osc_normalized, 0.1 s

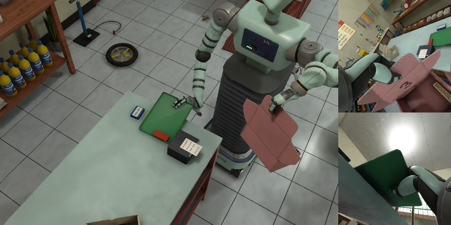R 480 -209 825, 98 -17 3, -4 -8 100, 0, tips 10 36 103, 19 45 105, 4 47 106. L 476 260 1197, 8 -5 -100, -90 42 -9, 0, tips 14 -33 104, 18 -44 106, 4 -44 104. Base. Camera 1316 403 2180, -47 -37 -80, -63 77 2

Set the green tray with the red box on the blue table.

[0.004, -0.008, -0.028, 0.000, -0.018, -0.023, 1.00, 0.000, 0.000, 0.000, 0.000, 0.000, 0.000, 0.000, 0.000, 0.000, 0.000, 0.000, 0.000, 0.000, 0.000, 0.000, 1.00, 0.000, 0.000, 0.000, 0.000, 0.000, 0.000, 0.000, 0.000, 0.000, 0.000, 0.000, 0.000]
